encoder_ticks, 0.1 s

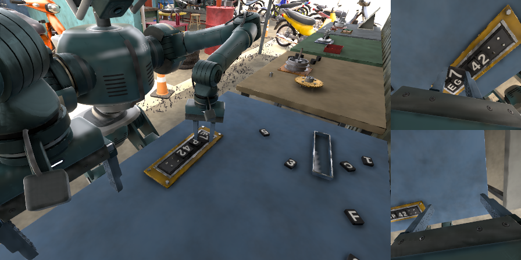R joints 123 64 -102 102 -72 104 -141, 417 -329 212, 0 1 -100, 0 -100 -1, 110. L joints 110 28 -106 118 -78 76 26, 356 67 72, 0 1 -100, -87 -49 -1, 38. Torso joints 263. Base. Camera 635 -359 468, -48 65 -59, 79 61 3
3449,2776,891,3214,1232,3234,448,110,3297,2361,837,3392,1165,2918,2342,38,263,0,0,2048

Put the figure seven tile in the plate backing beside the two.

3449,2776,891,3214,1232,3234,448,110,3269,2253,871,3367,1159,2913,2251,32,263,0,0,2048
